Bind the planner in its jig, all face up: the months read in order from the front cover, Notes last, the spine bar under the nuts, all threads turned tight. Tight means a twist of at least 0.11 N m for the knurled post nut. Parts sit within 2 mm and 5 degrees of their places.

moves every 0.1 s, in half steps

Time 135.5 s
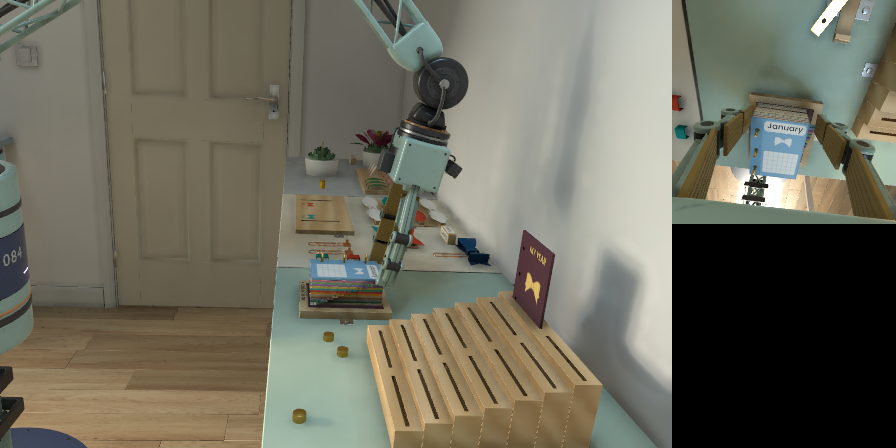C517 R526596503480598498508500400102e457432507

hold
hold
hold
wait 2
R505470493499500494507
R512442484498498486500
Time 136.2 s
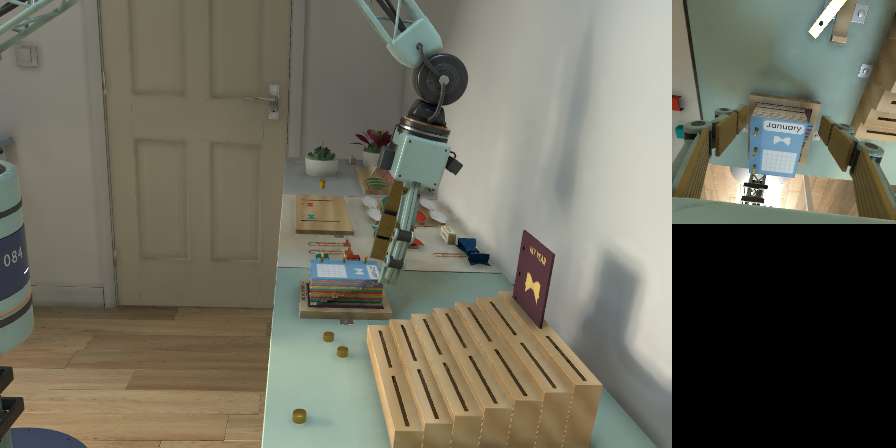C517 R527592502482598498508499400114e456431507

R520440473496498474500
R529466462495498466500
R534480455495498462500
R536476454494498458500
R536476456494498458500
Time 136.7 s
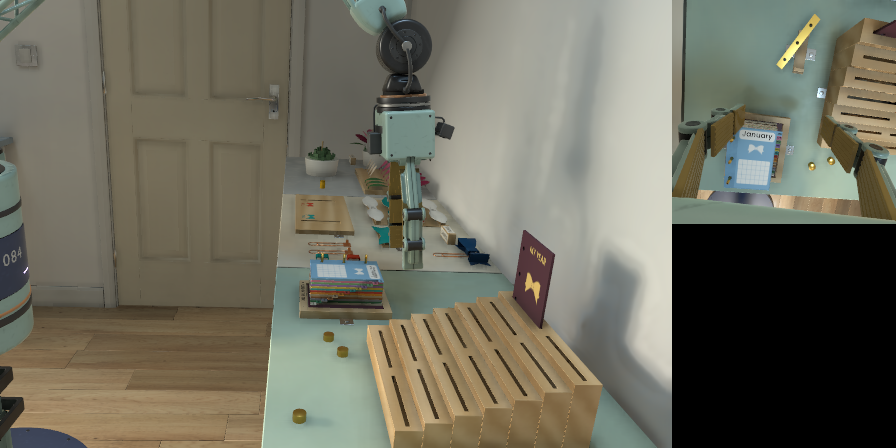C517 R535583492513599494509492401121e444415503

R536476454496498458500
R538476452498498458500
R538476452500498458500
R538476452500498460500
R537476450502498459500
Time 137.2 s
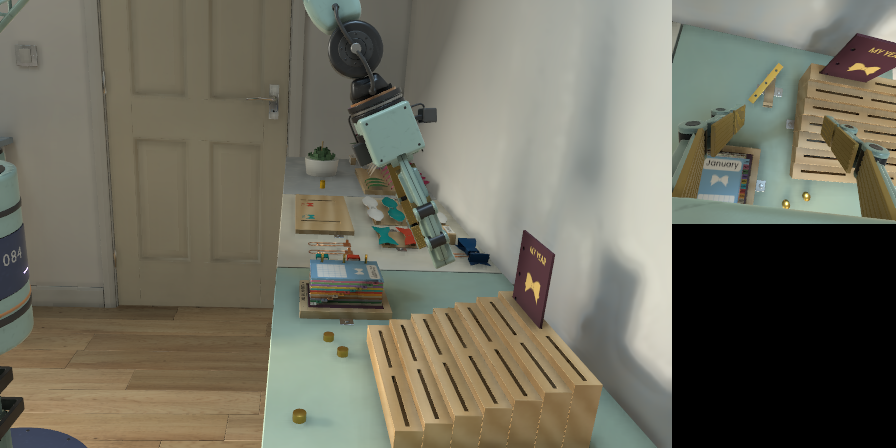C517 R545577480547588493507488401121e437407496

R538474452504498459500
R538474452506496459500
R539476450506498459500
R537476450506498459500
R538476452508498458500
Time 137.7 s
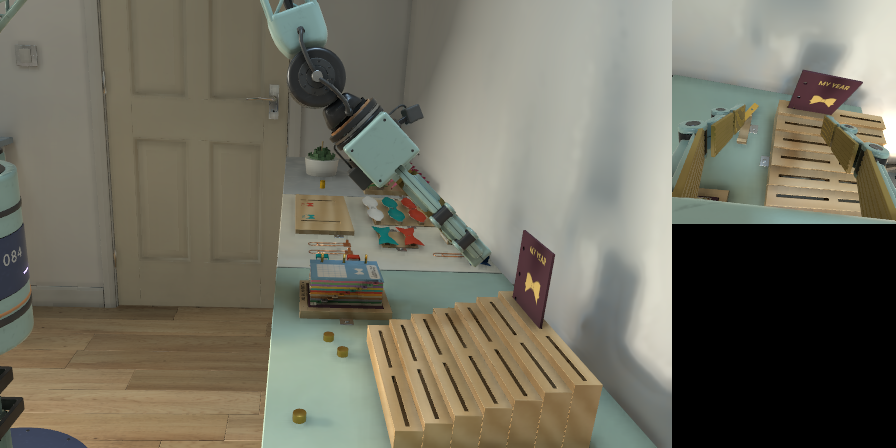C517 R554570467575566498505491401121e436409484

R536478452508496458500
R538480452508496458500
R536480454510496458500
R534478457512496456500
R534482459510496458500
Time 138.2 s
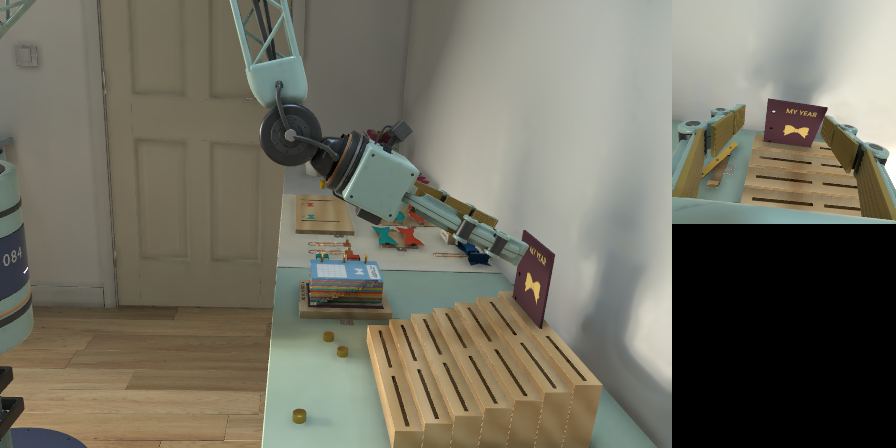C517 R563564456593537505506498400121e443421468

R540500466509496464500
R545520475506496473500
R541532488504498483500
R528528498
R514516502
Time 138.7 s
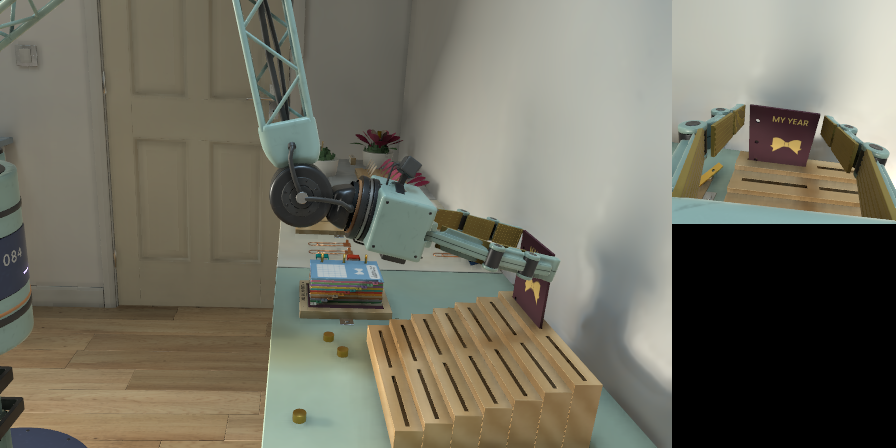C517 R573568452597522508509500400121e452438459

hold
hold
hold
R500502500500500500474
R500500500
hold
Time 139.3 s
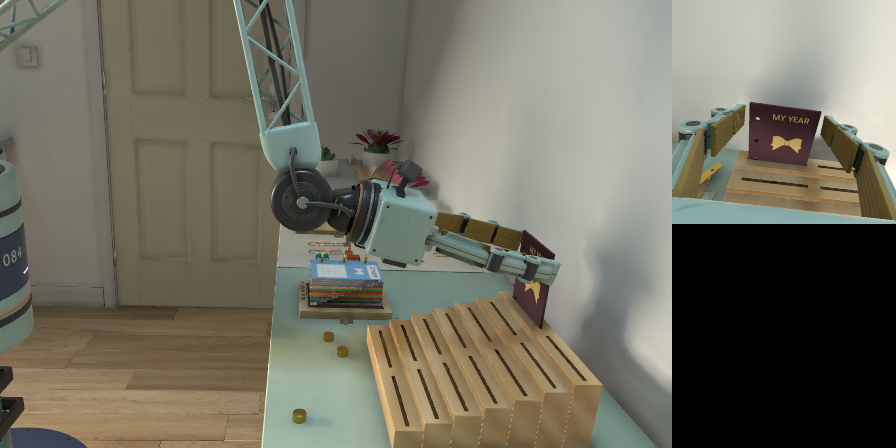C517 R573569451597521508508500400118e453440460

hold
hold
hold
R500494500
R500466500
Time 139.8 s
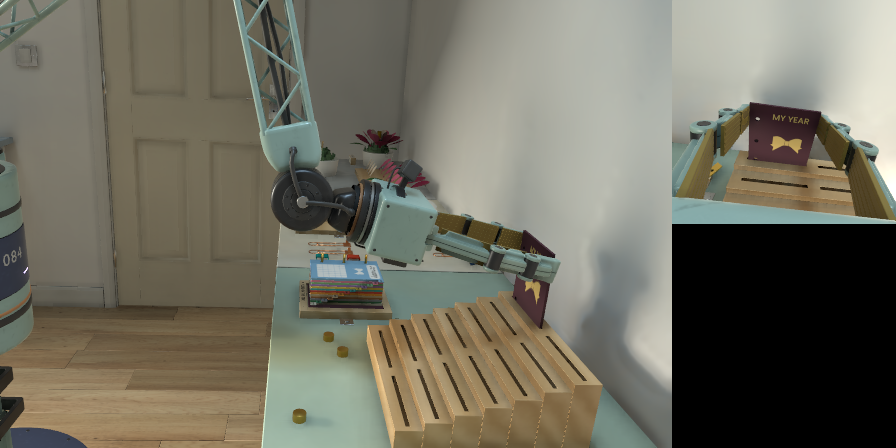C517 R573568451597521508508500400105e452439460

R498434502498500502500
R486426514496502513500
R472442528492504525500
R461462540491508534500
R458480544489508538500
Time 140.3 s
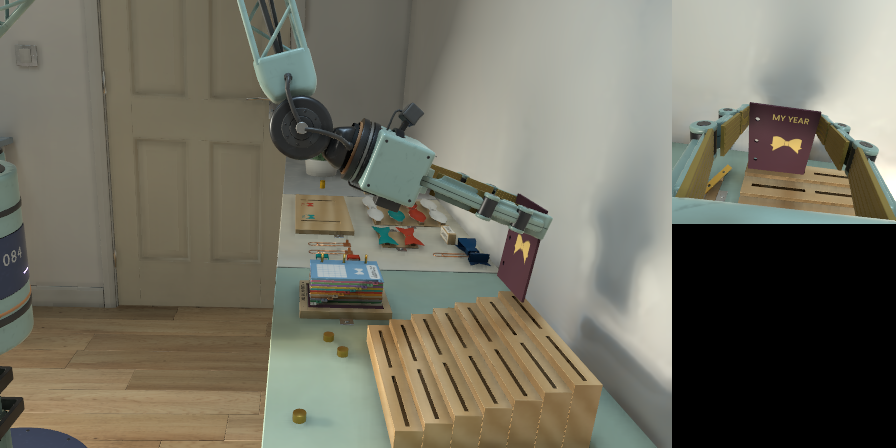C517 R568554456594534505506497400105e440418469

R454494547490506540500
R452498547490506542500
R452500547490504542500
R453504549490504542500
R452510547492504542500
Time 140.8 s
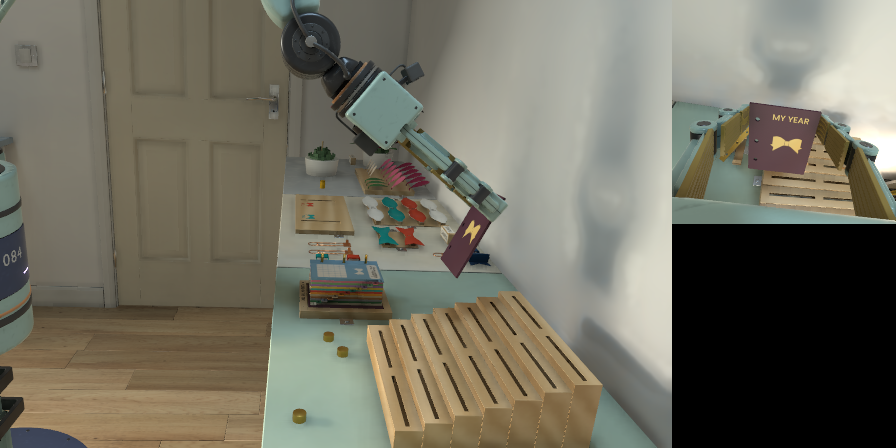C517 R556553468577563496504489401105e428401486

R453514549494504541500
R456516545496504539500
R463518538497502533500
R465520535499502533500
R462526542499502535500
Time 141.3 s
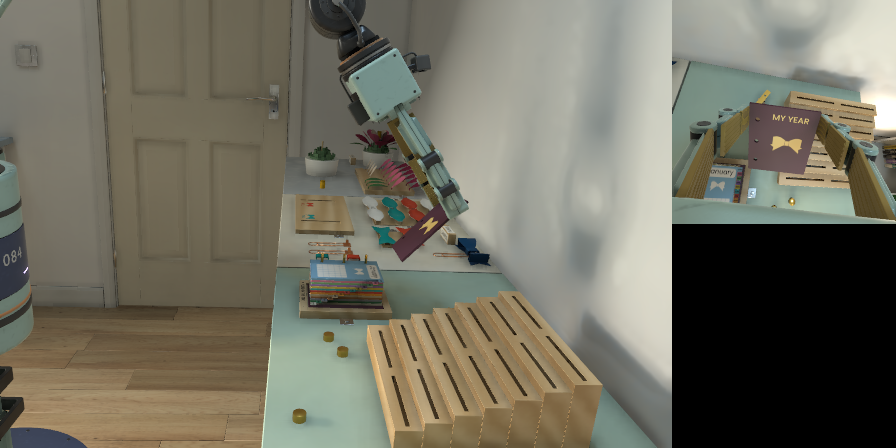C517 R546556478556582492505487401105e424396496

R456532549499502538500
R458534544500502540500
R458538544504502542500
R458540544504502542500
R460544542504500540500
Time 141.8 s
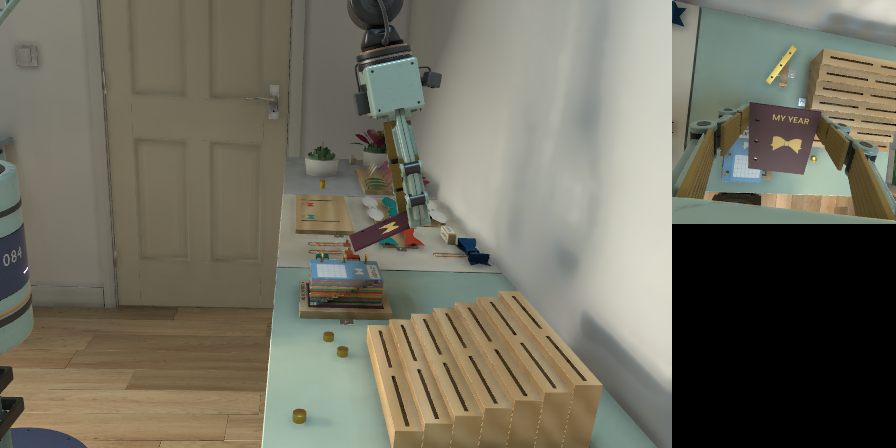C517 R534565490522597492507490401105e430401503

R460546542506500540500
R461550540506502540500
R463550538508502541500
R467554535507500537500
R473562526506500529500
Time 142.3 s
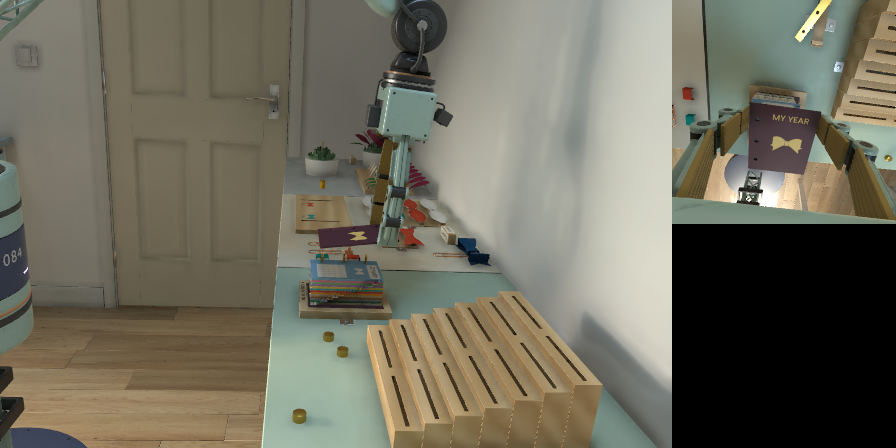C517 R524577500488599496508497400105e445415507

R482568517505500518500
R493556507503500508500
R498536502
R500516500
hold
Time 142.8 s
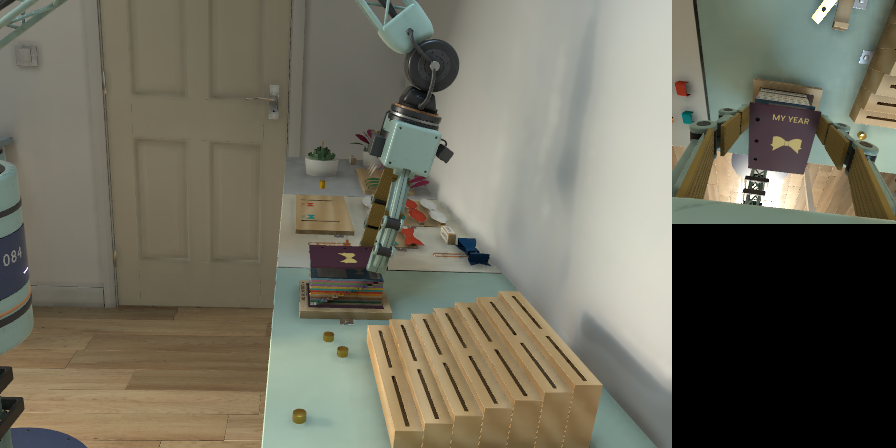C517 R521589503480598499508500400105e453425507

R500500500
hold
R500502500
R500508500
R500514500
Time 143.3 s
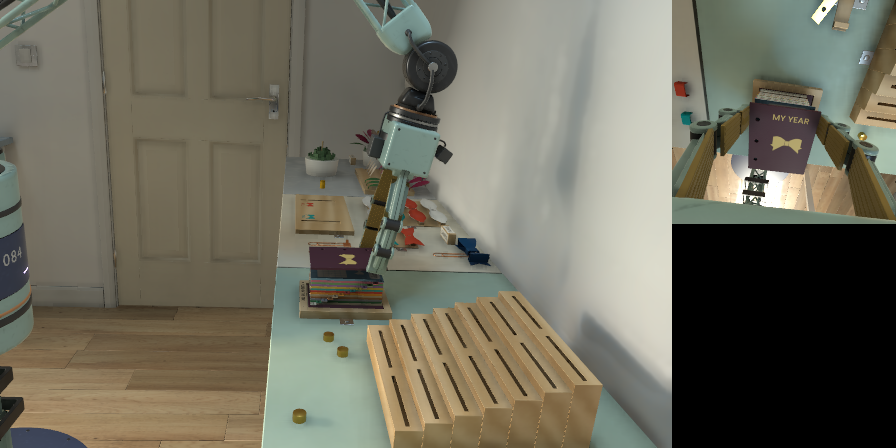C517 R521589503480598499508500400105e453425507

R500518500
R500518500
R500518500
R500516500
hold
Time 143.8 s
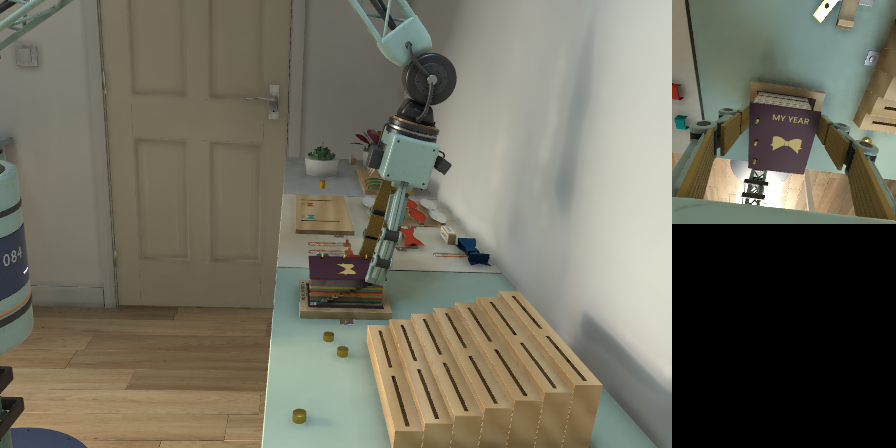C517 R521595503480598499508500400105e455428507

hold
hold
R500500500500500500513
hold
hold
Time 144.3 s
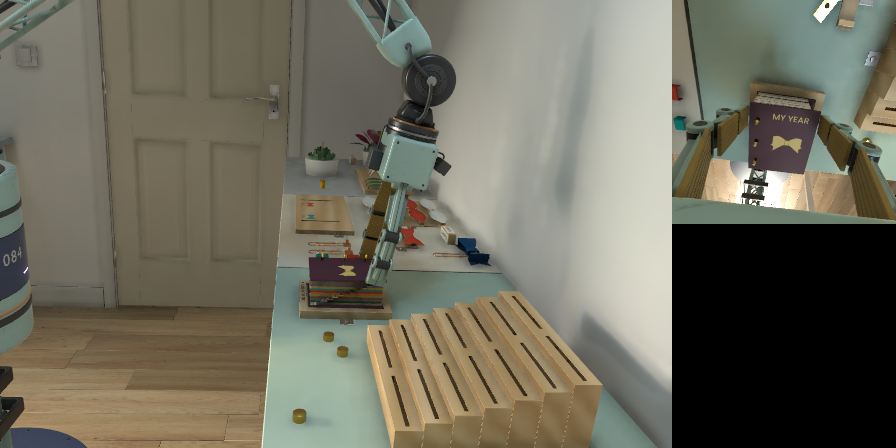C517 R521595503480598499508500400117e455428507

hold
R500494500
R500474500
R500458500
R500460500
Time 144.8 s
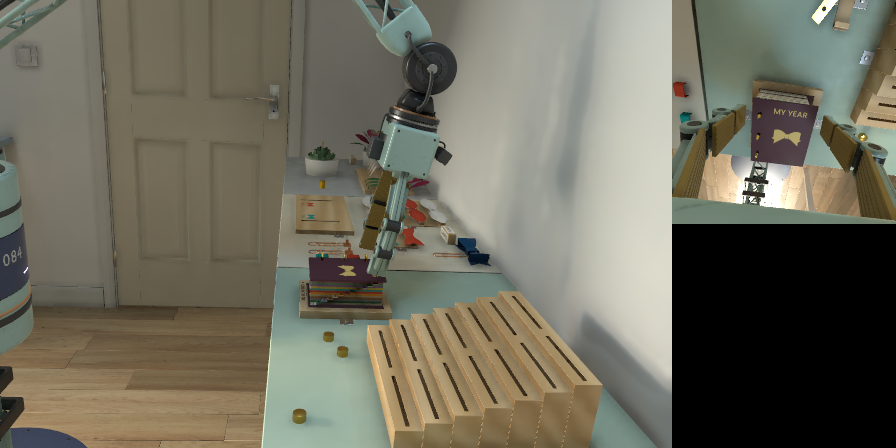C517 R521589503480598499508500400119e453426507

R500476500
R500490500
hold
hold
hold
R531504491499508496460
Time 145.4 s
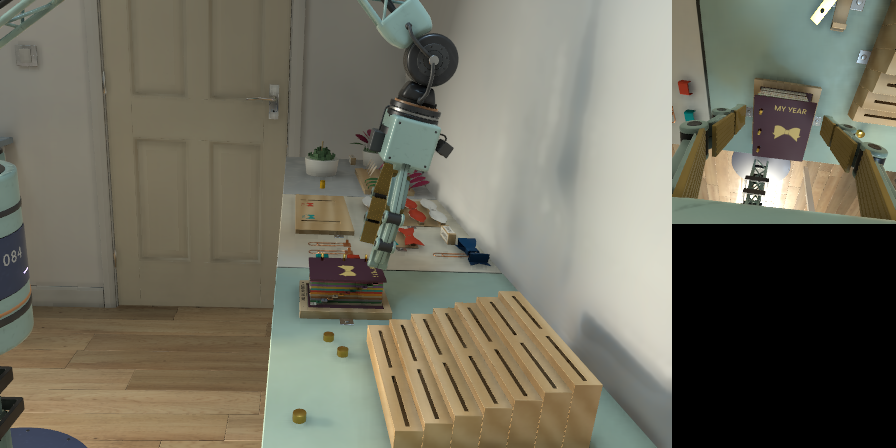C517 R521587503480598499508500400119e452424507

R566506482499518490460
R589510475498524486460
R596508476498524484460
R602508475497524482460
R601510473499526480460
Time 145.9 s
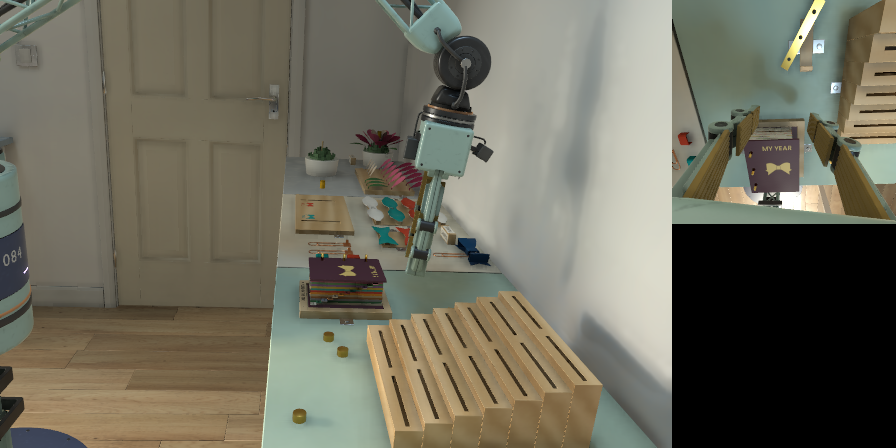C517 R543588497489599500489499401071e458433503

R601508473499526480460
R601508473499526478470
R603510475499524478500
R601510473501524478500
R594514476501522480500
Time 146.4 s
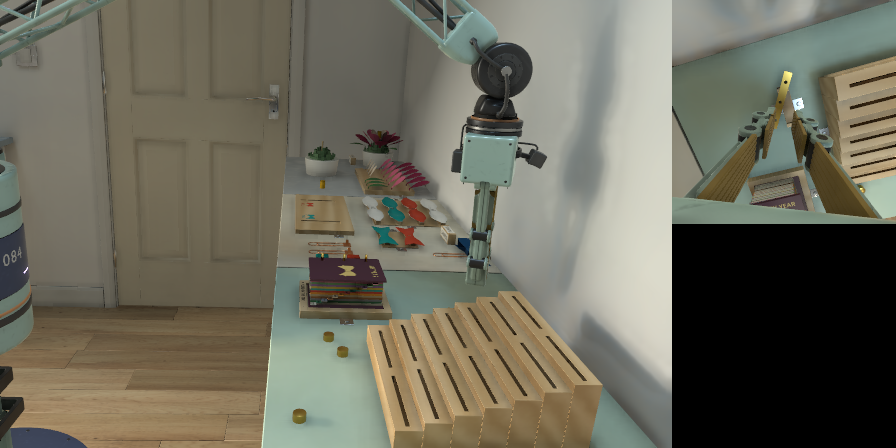C517 R569591490504600500466502406027e465446498

R582522478501520482500
R555528486500514486500
R525528492
R506518499499502492500
hold
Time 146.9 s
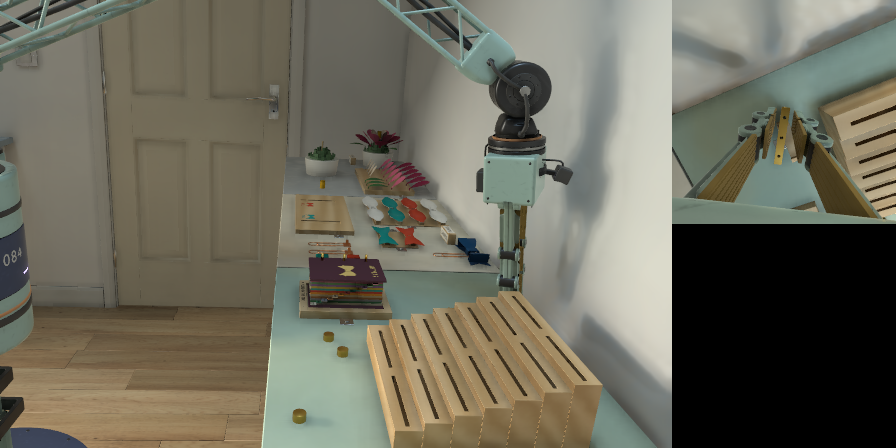C517 R581597487512599500457505410027e469454497

hold
hold
R500526500500500498500
R498548500497500496500
R498554500
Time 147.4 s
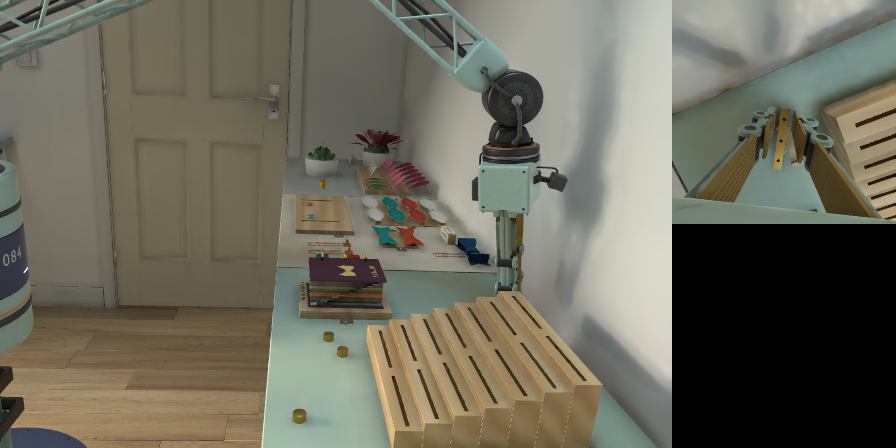C517 R581602487514599499457506410027e469455497

R498534502500500498500
R502516500
hold
hold
hold
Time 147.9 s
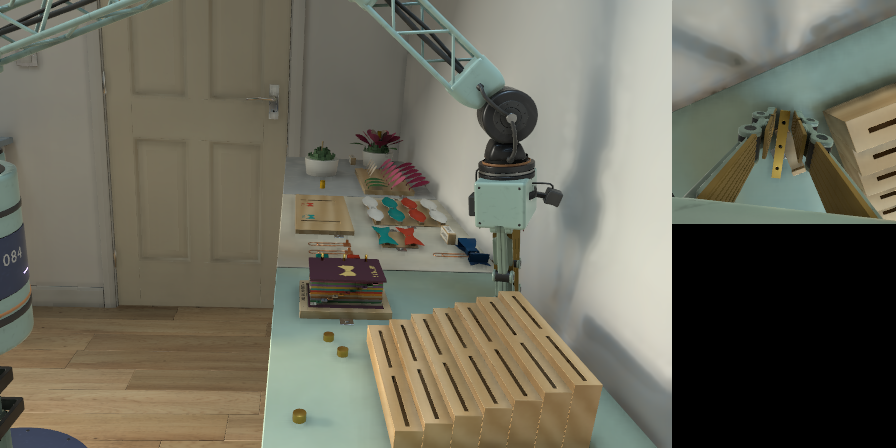C517 R581606487515599499457506410027e471457497

R500500500500500500473
hold
hold
hold
hold
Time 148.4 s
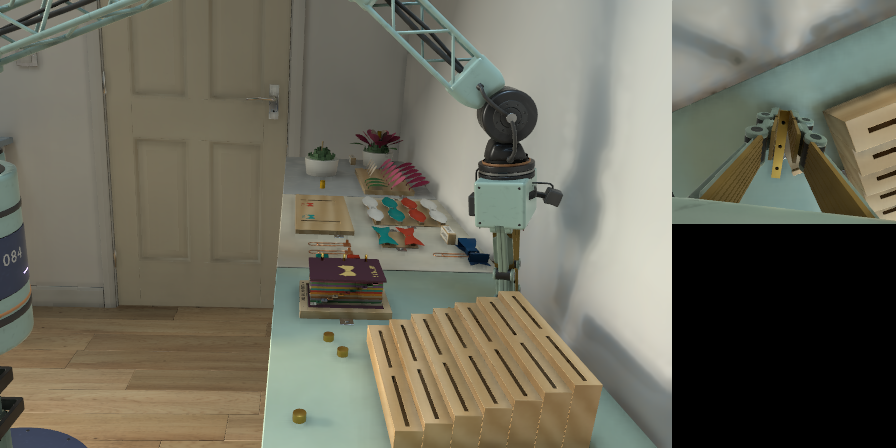C517 R581606487515599499457506410015e471457497

hold
R498494500
R489468506500496500500
R473438512498494502500
R445430522499488504500
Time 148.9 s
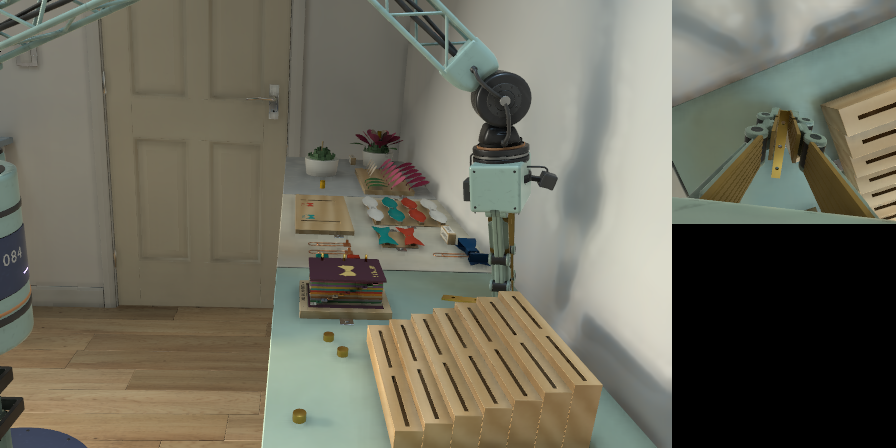C517 R577598488516599499460505409015e468451498

R420442534497482508500
R405454540497478510500
R399458545498476512500
R399464543500476514500
R399466543500476514500
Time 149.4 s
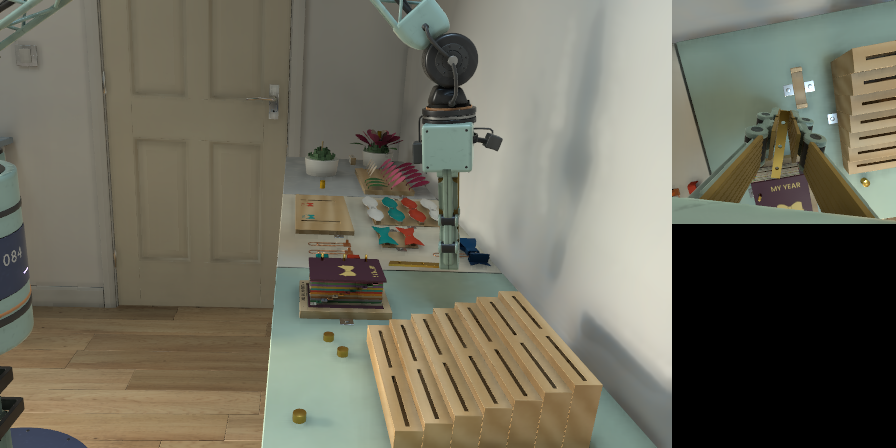C517 R555587498512599499477502403015e454428504

R399470543500474514500
R397474545500474512500
R395480543500474512500
R397484543500474512500
R416506536500478512500
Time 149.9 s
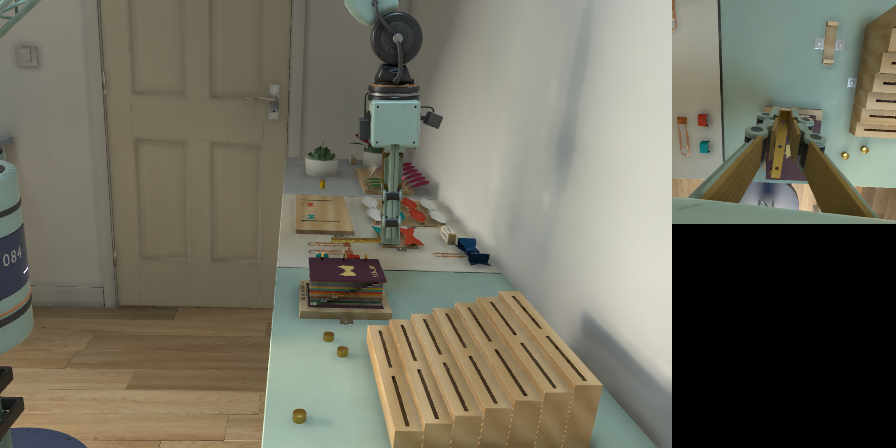C517 R526581510505600500502500400015e442412510

R437528527500484512500
R468540515
R489536506
R498524500502498502500
hold
